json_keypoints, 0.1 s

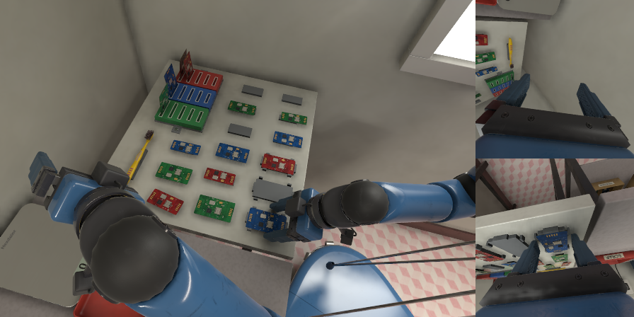R 390 14 20, 54 18 -82, -32 95 0, 63. L 653 217 266, 85 -21 -48, 52 44 73, 94. Base. Camera 363 282 653, 25 -48 -84, -84 -54 6
{"right": {"points": [324.7, -8.0, 118.6, 402.8, -25.6, 20.0, 376.5, 53.2, 20.1]}, "left": {"points": [551.0, 242.7, 324.5, 682.7, 242.3, 307.8, 623.1, 192.3, 225.1]}, "base": [0.0, 0.0, 0.000]}

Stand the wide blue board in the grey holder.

{"right": {"points": [324.8, -8.1, 118.9, 399.7, -16.1, 20.3, 379.7, 43.7, 20.4]}, "left": {"points": [551.2, 242.8, 324.4, 682.9, 242.3, 307.7, 623.3, 192.3, 225.0]}, "base": [-0.1, 0.0, 0.000]}
